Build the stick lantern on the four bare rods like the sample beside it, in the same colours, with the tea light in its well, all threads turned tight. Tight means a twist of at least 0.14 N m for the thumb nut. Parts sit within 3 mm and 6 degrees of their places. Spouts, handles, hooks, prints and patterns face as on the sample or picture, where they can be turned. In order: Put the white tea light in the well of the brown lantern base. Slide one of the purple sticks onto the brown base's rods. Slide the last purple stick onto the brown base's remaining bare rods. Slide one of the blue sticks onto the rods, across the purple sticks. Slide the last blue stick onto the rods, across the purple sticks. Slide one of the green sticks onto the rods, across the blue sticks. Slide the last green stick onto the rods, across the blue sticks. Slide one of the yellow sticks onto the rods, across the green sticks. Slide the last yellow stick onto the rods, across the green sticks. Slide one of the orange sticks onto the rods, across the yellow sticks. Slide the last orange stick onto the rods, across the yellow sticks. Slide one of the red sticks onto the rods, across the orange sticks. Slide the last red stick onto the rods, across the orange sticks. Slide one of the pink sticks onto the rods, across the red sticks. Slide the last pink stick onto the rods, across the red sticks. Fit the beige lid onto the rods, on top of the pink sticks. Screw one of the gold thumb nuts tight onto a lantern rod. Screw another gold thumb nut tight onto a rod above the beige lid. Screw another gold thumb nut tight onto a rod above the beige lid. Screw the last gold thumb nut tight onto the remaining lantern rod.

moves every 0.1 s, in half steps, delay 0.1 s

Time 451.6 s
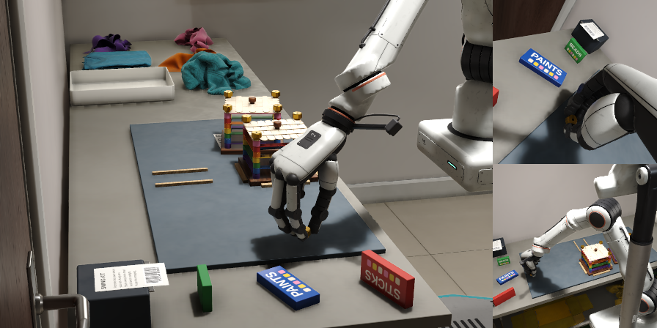C521 R528665598500600500415500447012t520549676i534581678m509583678r486557589l470557580e609537680

R504488532501484498500r500501496l500501497
R503490530501484498500
R504490525500486500500i498490496r499501496l500501497
R501490526500488500500
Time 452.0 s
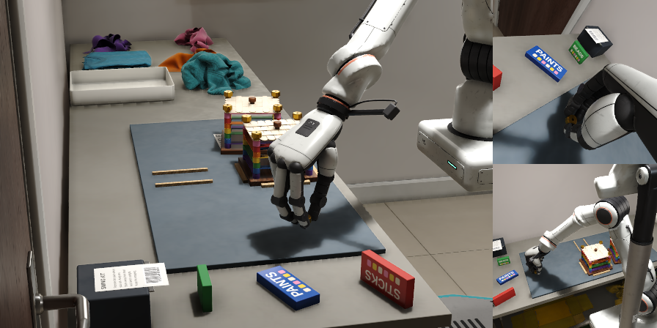C521 R529663605500600500422500437012t520549677i534581678m509583678r486558584l470558576e611534685

R504490522500488500500r499501497l500501497
R504492522500488500500
R504492525500488500500t504519494r500502498l500501498
R503490527500486497500
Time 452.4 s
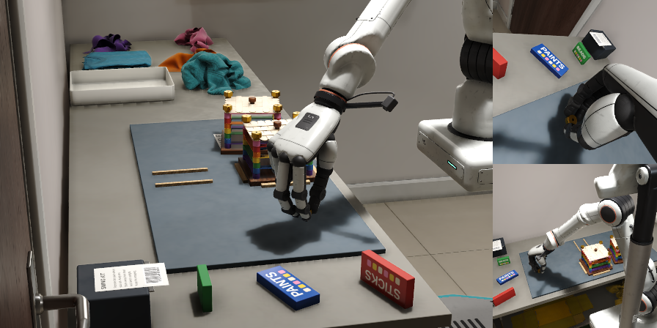C521 R529661610499600500428500430012t520549677i534581678m509583678r486559581l469559573e612532689

R502488531500482497500
R503486537500480500500
R504484545500476500500
R506482554500472500500
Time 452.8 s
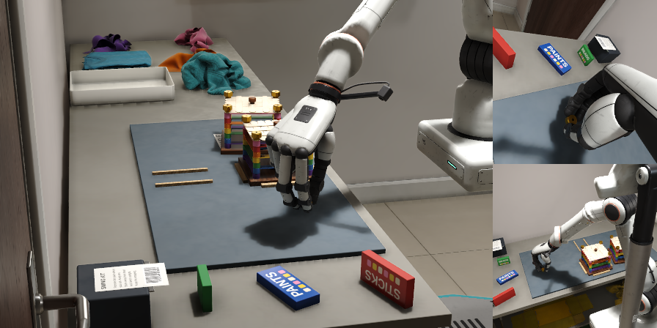C521 R530659616500600500437500422012t520549677i534581678m509583678r486560580l469560572e613531693

R504476565500464500500
R505472578500458500500
R507470592501450498500
R509468603501442498500
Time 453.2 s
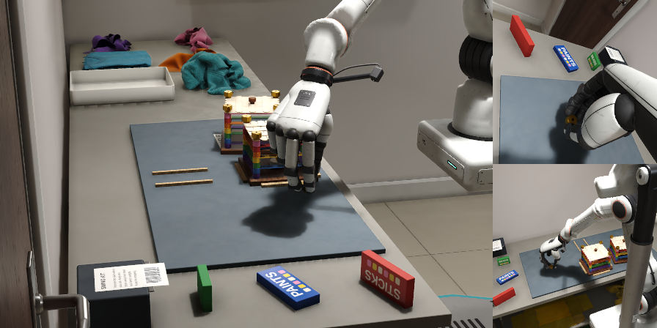C521 R531654629499600500459499409012t520549677i534581678m509583678r486560580l469560572e614529700

R508464612502438497500
R508462622502434497500
R509462623504434495500
R509462623504434495500
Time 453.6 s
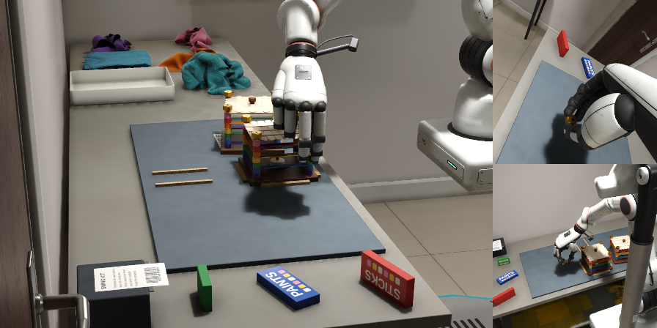C521 R532646652498600499504499400012t520549677i534581678m509583678r486560580l469560572e613528707

R509466620506436495500
R508474607506442495500
R505484581506456495500
R504492552506472495500
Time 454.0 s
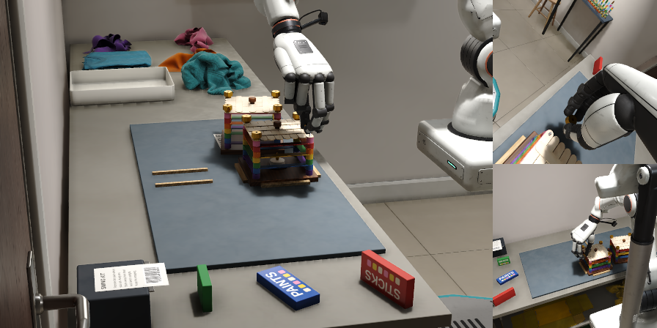C521 R535639676498600498548499412012t520549677i534581678m509583678r486560580l469560572e608530711

R503498527508486496500
hold
hold
Rt505519494r499501499
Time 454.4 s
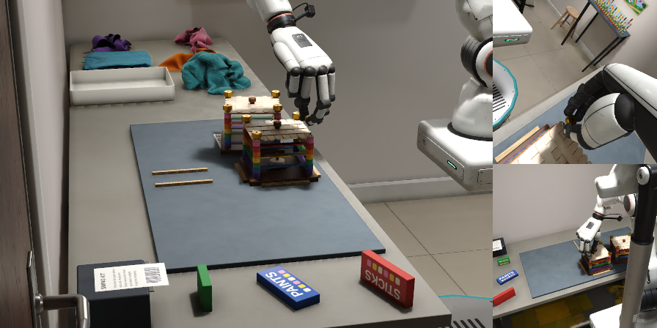C521 R535638683499600500559500419012t520549677i534581678m509583678r486560580l469560572e606531712

hold
hold
R503500502
Rt504516495i498491497m500492496r500501500
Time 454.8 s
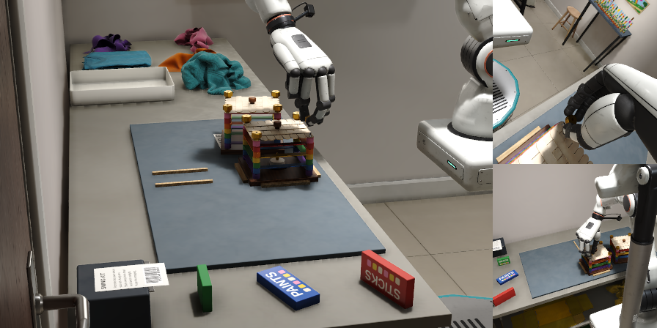C521 R535638683500600501559501419012t521549677i534581678m508583678r485561579l469560572e605531712

Rt503514496i498492497m500493497
hold
hold
R502510501
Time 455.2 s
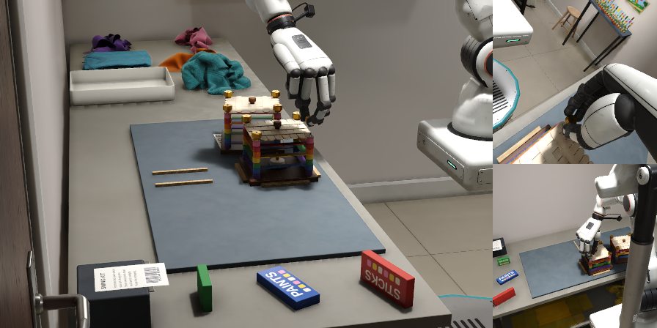C521 R535638683500600501559501419012t522548677i534581678m509583678r486561579l469560572e605531712

R502520501497500500500
R502518501
R502510501
R503506500
